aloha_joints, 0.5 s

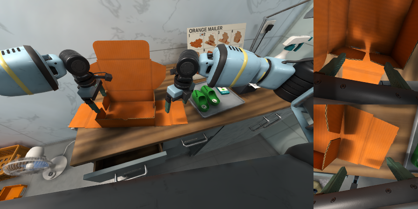R joints 114 37 -92 105 93 -87 42, 477 -148 98, -3 4 -100, 43 -90 -5, 100. L joints 123 38 -105 90 96 -79 -46, 555 216 94, 3 -1 -100, -99 11 -3, 96. Torso joints 430. Base. Head -8 50. Camera 176 -11 483, 64 -9 -77, -14 -99 0
[2.141, 0.665, -1.825, 1.570, 1.680, -1.386, -0.800, 0.88, 1.997, 0.648, -1.599, 1.825, 1.620, -1.519, 0.732, 0.91, 0.430, 0.000, 0.000, 0.000, -0.139, 0.872]

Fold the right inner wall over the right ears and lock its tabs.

[2.124, 0.655, -1.830, 1.547, 1.686, -1.383, -0.818, 0.88, 1.908, 0.686, -1.623, 1.746, 1.543, -1.441, 0.962, 0.91, 0.430, 0.000, 0.000, 0.000, -0.139, 0.872]
